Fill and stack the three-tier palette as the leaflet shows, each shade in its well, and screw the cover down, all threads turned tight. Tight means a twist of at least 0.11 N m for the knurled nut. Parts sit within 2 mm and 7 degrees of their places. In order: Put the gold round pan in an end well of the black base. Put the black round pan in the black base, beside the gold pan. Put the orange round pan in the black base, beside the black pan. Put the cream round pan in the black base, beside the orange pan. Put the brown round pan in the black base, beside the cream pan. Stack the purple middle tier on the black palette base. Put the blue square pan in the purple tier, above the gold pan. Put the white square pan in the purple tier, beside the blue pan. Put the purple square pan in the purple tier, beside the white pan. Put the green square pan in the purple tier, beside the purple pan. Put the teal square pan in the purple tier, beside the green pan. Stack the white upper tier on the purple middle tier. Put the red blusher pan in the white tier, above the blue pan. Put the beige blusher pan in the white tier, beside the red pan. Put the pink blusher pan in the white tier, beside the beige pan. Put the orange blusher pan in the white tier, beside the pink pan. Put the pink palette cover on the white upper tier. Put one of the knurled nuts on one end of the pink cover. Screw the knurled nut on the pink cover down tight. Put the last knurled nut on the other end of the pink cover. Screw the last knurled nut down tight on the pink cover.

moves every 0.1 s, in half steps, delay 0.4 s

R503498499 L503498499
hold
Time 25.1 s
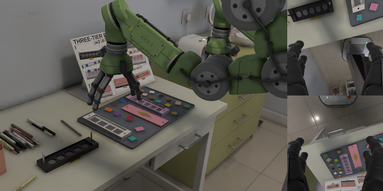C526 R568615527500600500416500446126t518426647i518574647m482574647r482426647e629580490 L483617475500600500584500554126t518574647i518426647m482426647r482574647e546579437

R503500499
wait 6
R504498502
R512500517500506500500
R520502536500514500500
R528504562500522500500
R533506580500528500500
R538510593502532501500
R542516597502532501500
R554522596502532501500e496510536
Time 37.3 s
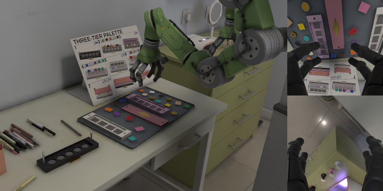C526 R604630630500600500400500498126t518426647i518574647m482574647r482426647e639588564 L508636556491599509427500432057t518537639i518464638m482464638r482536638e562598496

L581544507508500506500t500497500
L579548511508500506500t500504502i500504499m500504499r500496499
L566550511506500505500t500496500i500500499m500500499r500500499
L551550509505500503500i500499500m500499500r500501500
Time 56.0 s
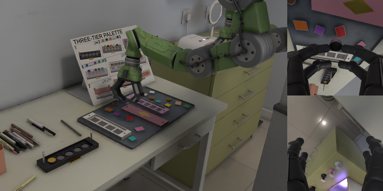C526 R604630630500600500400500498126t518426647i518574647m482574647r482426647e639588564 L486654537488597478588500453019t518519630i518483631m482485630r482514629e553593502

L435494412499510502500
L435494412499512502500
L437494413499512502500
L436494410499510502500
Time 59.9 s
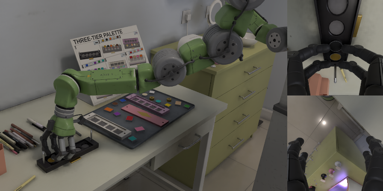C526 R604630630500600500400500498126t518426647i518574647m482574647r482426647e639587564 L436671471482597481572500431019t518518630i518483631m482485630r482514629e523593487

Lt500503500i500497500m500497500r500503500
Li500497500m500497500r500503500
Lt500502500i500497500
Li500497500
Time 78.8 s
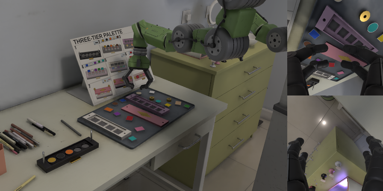C526 R604630630500600500400500498126t518426647i518574647m482574647r482426647e639587564 L502656581498597475600500494026t518521631i518479631m482480630r482520630e542582530

L505528504
L501514498
L499502497502500501500
hold
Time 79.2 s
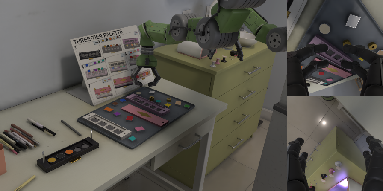C526 R604630630500600500400500498126t518426647i518574647m482574647r482426647e639587564 L510662596501596473600500503026t518521631i518479631m482480630r482520630e541577546

hold
hold
hold
L498498495
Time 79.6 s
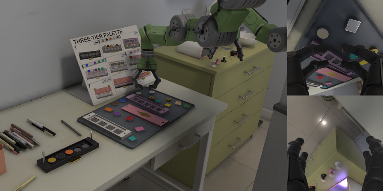C526 R604630630500600500400500498126t518426647i518574647m482574647r482426647e639587564 L510664596501597474600500502026t518521631i518479631m482480630r482520630e541577546

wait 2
L501500498
hold
L503498499t500502499i500498499m500497500r500504500e498490504
L511490501504500500500t500508500i500492499m500491500r500509500e508500493
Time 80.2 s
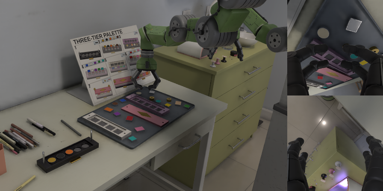C526 R604630630500600500400500498126t518426647i518574647m482574647r482426647e639587564 L510664595501597474600500502026t518521631i518479631m482480630r482520630e541578546

L522482504508500502500t500512503i500487503m500486504r500514504e518516480
L539484507513500502500t500513508i500483511m500483511r500517511e529528467
L548486511518500500500t500516515i500484515m500484515r500516515e532528464
L544492510516500499500t500518512i500483511m500483511r500517511
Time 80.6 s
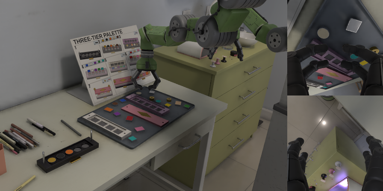C526 R604630630500600500400500498126t518426647i518574647m482574647r482426647e639587564 L510664596501597474600500502028t518523631i518478631m482478630r482522630e541577546

L531496508512500499500t500519507i500483506m500483506r500517506
L516498503t500518502i500482502m500482502r500518502
L504498500t500518499i500482500m500482500r500518500
Lt500515500i500482500m500482500r500518500
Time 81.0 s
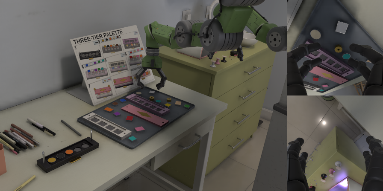C526 R604630630500600500400500498126t518426647i518574647m482574647r482426647e639586564 L517661598500598483600500502062t518538640i518460641m482460641r482540641e547582540

hold
Lt500506500
Lm500499500
hold
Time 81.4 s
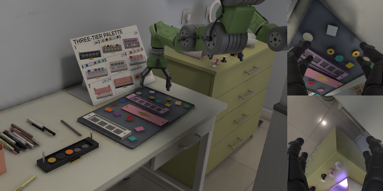C526 R604630630500600500400500498126t518426647i518574647m482574647r482426647e639586564 L521661599500599488600500502108t518562647i518438647m482438647r482562647e549583537

hold
hold
hold
hold
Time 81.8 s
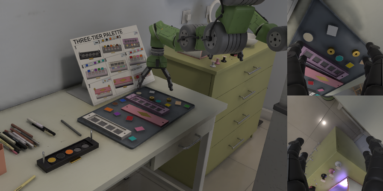C526 R604630630500600500400500498126t518426647i518574647m482574647r482426647e639586564 L521661599501599488600500502126t518573647i518426647m482426647r482574647e549583537

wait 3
L499502497495500496500
L499504497492502489500
L496506498489502486500
L495508496489500486500
L497514496
L502522496499500497500
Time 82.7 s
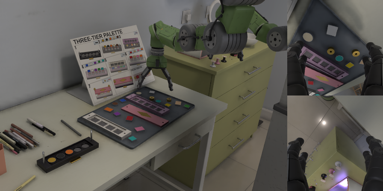C526 R604630630500600500400500498126t518426647i518574647m482574647r482426647e639586564 L521661599503599485600498502126t518574647i518426647m482426647r482574647e547582539

L502522496
L501516498
L506508501
L514504504
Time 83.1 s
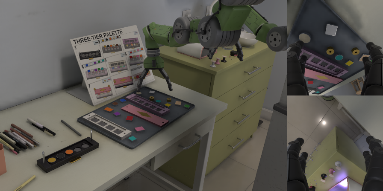C526 R604630630500600500400500498126t518426647i518574647m482574647r482426647e639586564 L520664599510597479599490502126t518574647i518426647m482426647r482574647e544579544

L520502509e507506508
L524502514e509510509
Re499502502 L525502512i500504502e508508511
Re499496502 L525500512i500506502e506500512
